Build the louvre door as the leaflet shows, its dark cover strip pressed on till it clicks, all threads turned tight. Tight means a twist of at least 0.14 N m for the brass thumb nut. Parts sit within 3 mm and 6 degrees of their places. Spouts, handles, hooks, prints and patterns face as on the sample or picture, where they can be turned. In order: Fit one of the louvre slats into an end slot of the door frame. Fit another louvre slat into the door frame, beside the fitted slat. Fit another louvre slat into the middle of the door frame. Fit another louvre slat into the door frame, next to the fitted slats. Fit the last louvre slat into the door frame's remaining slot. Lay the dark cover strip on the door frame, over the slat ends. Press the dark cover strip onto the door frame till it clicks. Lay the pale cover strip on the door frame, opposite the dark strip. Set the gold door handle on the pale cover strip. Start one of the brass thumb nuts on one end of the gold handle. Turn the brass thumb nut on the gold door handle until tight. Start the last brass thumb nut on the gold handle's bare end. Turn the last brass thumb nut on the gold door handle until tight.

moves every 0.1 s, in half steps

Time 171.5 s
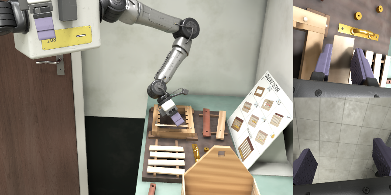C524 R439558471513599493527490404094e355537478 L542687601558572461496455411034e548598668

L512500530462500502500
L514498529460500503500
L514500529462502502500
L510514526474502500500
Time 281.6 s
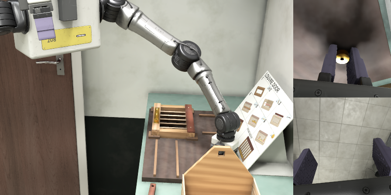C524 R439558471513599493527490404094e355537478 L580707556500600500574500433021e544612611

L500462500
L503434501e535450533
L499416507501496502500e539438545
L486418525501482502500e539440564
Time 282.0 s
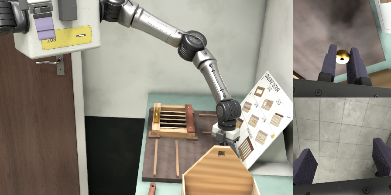C524 R439558471513599493527490404094e355537478 L580692557500600500576500435021e550603617

L472436548500466500500e533448582
L457464571500450500500e524462592
L450486585501438502500e514474594
L446500591501434502500e506482590
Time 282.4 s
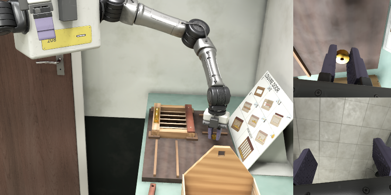C524 R439558471513599493527490404094e355537478 L571685572500600500595500468021e555594636

L446502591499434503500e501482588
L448500590498434501500
L449500592500434500500
L446500591501432502500
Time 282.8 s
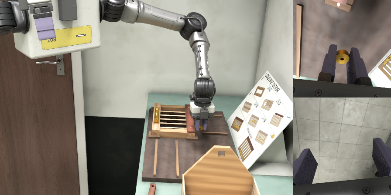C524 R439558471513599493527490404094e355537478 L560685591501600499599499515021e554591654

L446500591501432502500
L448500590500434500500
L448500590498434501500
L447500588498434501500
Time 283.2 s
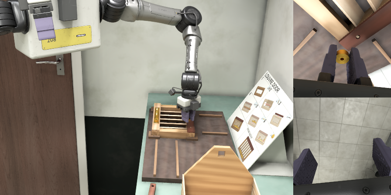C524 R439558471513599493527490404094e355537478 L548685610501600499581500559021e551587670

L448498590501432502500
L448498590501432502500
L449500587500434500500
L448500590500434500500
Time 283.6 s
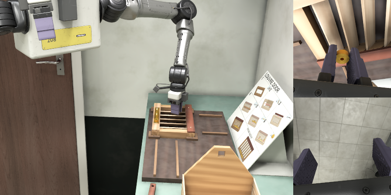C524 R439558471513599493527490404094e355537478 L537685628501600499543500590021e546580683

L448500590500434500500
L448500590500434500500
L448500590501432502500
L449498587499434503500
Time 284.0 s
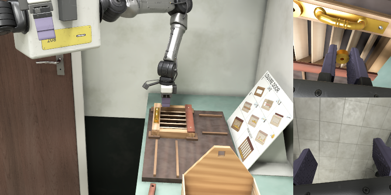C524 R439558471513599493527490404094e355537478 L526685647501600500496500600021e541573691

L450500585500436500500
L459508570500448500500
L470516549500462500500
L484524526500478500500
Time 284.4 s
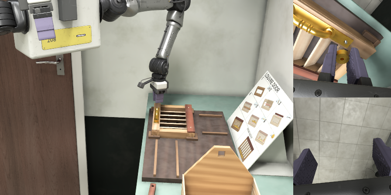C524 R439558471513599493527490404094e355537478 L519686660501600499466501594021e539569695

L494528511
L499518503
L500506500
hold
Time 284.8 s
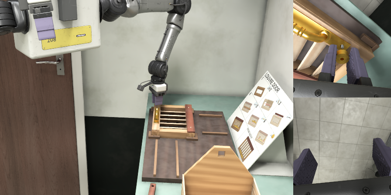C524 R439558471513599493527490404094e355537478 L518690661501600500462501592021e540572693

hold
L500506500
L500512500
L500516500501498502500
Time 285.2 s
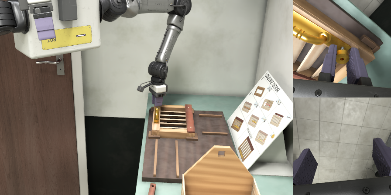C524 R439558471513599493527490404094e355537478 L518692661501600500462501593021e540573693

L501514502
L503512501
L500510500
L500510500
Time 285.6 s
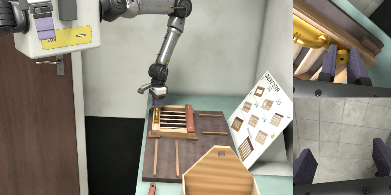C524 R439558471513599493527490404094e355537478 L518694661500600500461500592021e541575692

L500508500500508500500
L500504500500544500500
L502502499500584500500
L500502500500606500500
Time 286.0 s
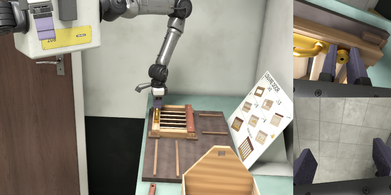C524 R439558471513599493527490404094e355537478 L518695661500600500500500600020e541576691

L502502499498610501500
L499502498498610501500
L501502497500610500500
L499502498500612500500
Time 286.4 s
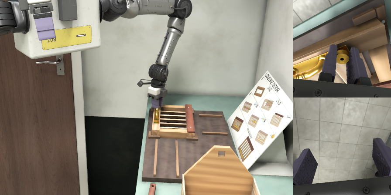C524 R439558471513599493527490404094e355537478 L518695661500600500572500570020e541576691

L499502498498610501500
L499502498498610501500
L499502498498612501500
L499502498500612500500
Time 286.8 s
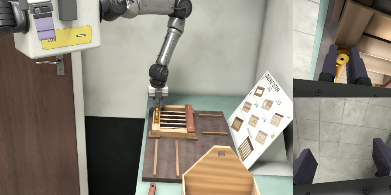C524 R439558471513599493527490404094e355537478 L518695661499600500600501498020e541576691

L499502498500610500500
L499502498498610501500
L499502498498610501500
L499502498500610500500
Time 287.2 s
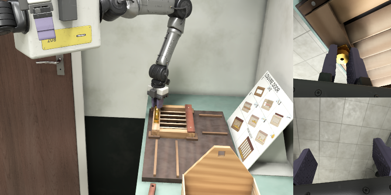C524 R439558471513599493527490404094e355537478 L518695661499600500568501427020e541576691

L499502498500610500500
L499502498500610500500
L499502498500610500500
L499502498500610500500
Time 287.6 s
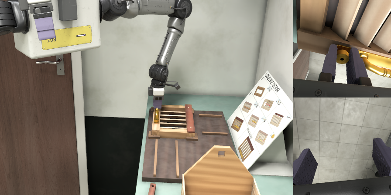C524 R439558471513599493527490404094e355537478 L518695661500600501496501400020e541576691

L500502500500610500500
L500502500500612500500
L500502500500610500500
L500502500500610500500
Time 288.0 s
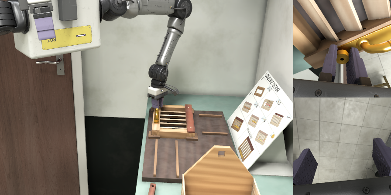C524 R439558471513599493527490404094e355537478 L518695661500600501426501433020e541576691

L500502500500610500500
L500502500500610500500
L500502500500604500500
L500502500500566500500
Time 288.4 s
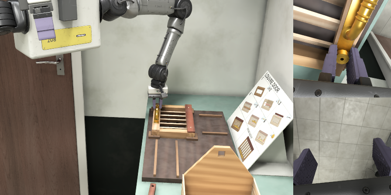C524 R439558471513599493527490404094e355537478 L518695661501600500400501500020e541576691

L500502500500526500500
hold
hold
L500502500500502500510
L500502500500496500506
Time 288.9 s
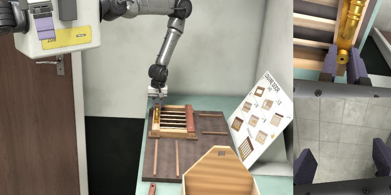C524 R439558471513599493527490404094e355537478 L518695661501600500400501506020e541576691

L500502500500460500500
L500502500500418500500
L500502500500396500500
L500500500500390500500
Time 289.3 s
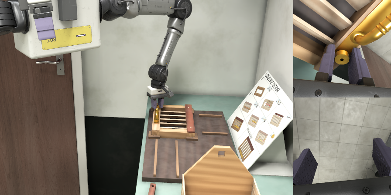C524 R439558471513599493527490404094e355537478 L518695661500600501413501450026e541577691

L500500500500390500500
L500500500500390500500
L499500498500390500500
L500500500500392500500
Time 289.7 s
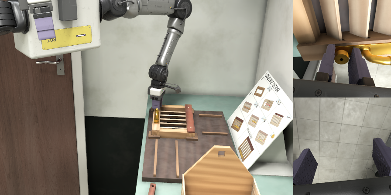C524 R439558471513599493527490404094e355537478 L518695661500600501476501403026e541577691

L500500500500392500500
L500500500500390500500
L500500500500390500500
L500500500501390502500
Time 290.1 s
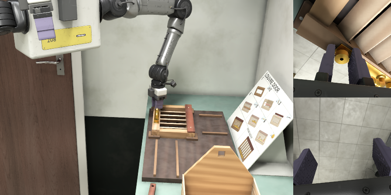C524 R439558471513599493527490404094e355537478 L518695661499600500553501415026e541577691

L500500500501392502500
L500500500500392500500
L500500500502392499500
L499500498500390500500
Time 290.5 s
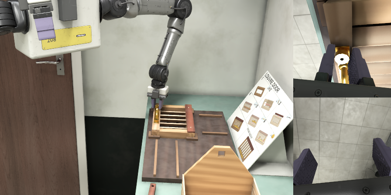C524 R439558471513599493527490404094e355537478 L518695661499600500597501478026e541576691

L499500498500390500500
L500500500500392500500
L500500500500392500500
L500500500500390500500
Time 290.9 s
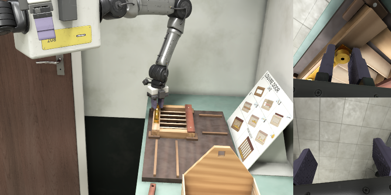C524 R439558471513599493527490404094e355537478 L518695661500600499584501554026e541576692

L500500500500390500500
L500500500500392500500
L500500500500392500500
L500500500500392500500
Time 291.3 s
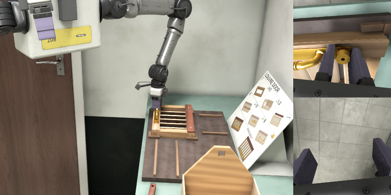C524 R439558471513599493527490404094e355537478 L518695661500600499521501598026e541576692

L500500500500390500500
L500500500500398500489
L500500500500432500500
L500500500500478500500
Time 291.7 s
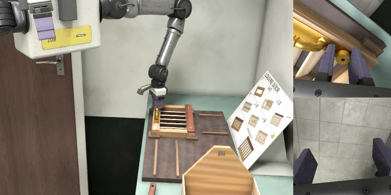C524 R439558471513599493527490404094e355537478 L518695661501600500463501593024e541577692

L500500500500536500500
L501500497500584500500
L501500497500606500500
L501500497500612500492
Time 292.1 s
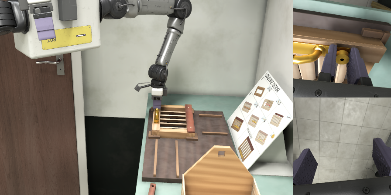C524 R439558471513599493527490404094e355537478 L518695661500600500520500598021e541577692

L500500496500612500500
L500500496500612500500
L500500496500612500500
L500500496500610500500
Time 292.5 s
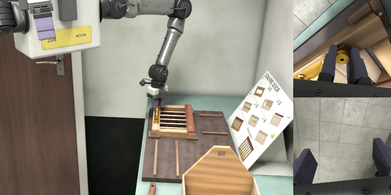C524 R439558471513599493527490404094e355537478 L518695661500600500584500554021e541577692

L501500497498612501500
L501500497498612501500
L501500497500612500500
L501500497500610500500
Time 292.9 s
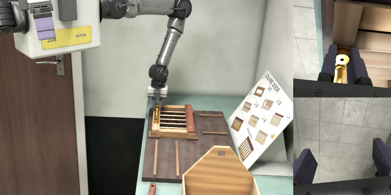C524 R439558471513599493527490404094e355537478 L518695661500600500597501477021e541577692

L501500497498610501500
L501500497498610501500
L501500497500610500500
L501498497500610500500
